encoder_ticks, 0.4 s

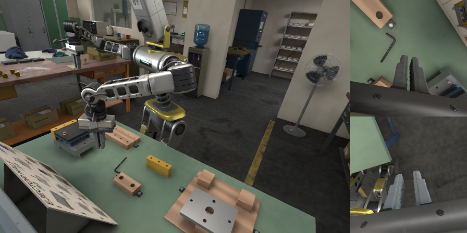R joints 88 72 -62 112 -80 115 29, 366 -338 292, 0 0 -100, 23 -97 0, 17. L joints 108 51 -119 98 100 -75 96, 463 266 143, 0 0 -100, 79 -61 0, 6. Torso joints 467. Base. Camera 623 854 590, -58 -66 -47, -78 63 9
3052,2864,1343,3321,1139,3351,2378,17,3281,2624,698,3161,3183,1200,3136,6,467,0,0,2048

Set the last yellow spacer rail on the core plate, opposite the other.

3052,2870,1344,3324,1140,3350,2375,17,3279,2618,700,3156,3184,1200,3131,8,467,0,0,2083
